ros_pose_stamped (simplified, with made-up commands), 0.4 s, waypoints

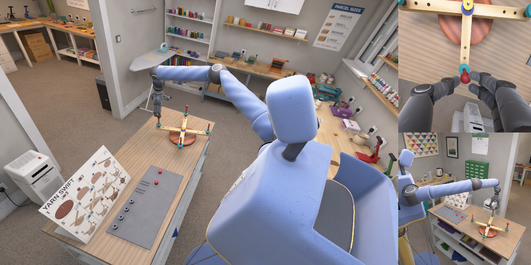R 995 -344 220, -3 3 -100, -57 82 5, 17, tips 0 -20 176, 15 18 178, -15 19 178. Base. Camera 89 475 1093, 40 -65 -65, -78 -61 13
pose: {position: {x: 0.9946, y: -0.3443, z: 0.2201}, orientation: {x: 0.299, y: -0.954, z: -0.021, w: 0.011}}
gripper: {position: 0.0165}
thumb: {thumb_x: 0.0000, thumb_y: -0.0201, thumb_z: 0.1763}
index: {index_x: 0.0152, index_y: 0.0184, index_z: 0.1781}
middle: {middle_x: -0.0152, middle_y: 0.0194, middle_z: 0.1776}
base: {forward: 0.0000, left: 0.0000, turn_left: 0.000}

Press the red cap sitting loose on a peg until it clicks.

pose: {position: {x: 0.9942, y: -0.3451, z: 0.2297}, orientation: {x: 0.299, y: -0.954, z: 0.000, w: 0.004}}
gripper: {position: 0.0036}
thumb: {thumb_x: 0.0000, thumb_y: -0.0135, thumb_z: 0.1763}
index: {index_x: 0.0152, index_y: 0.0104, index_z: 0.1782}
middle: {middle_x: -0.0152, middle_y: 0.0130, middle_z: 0.1777}
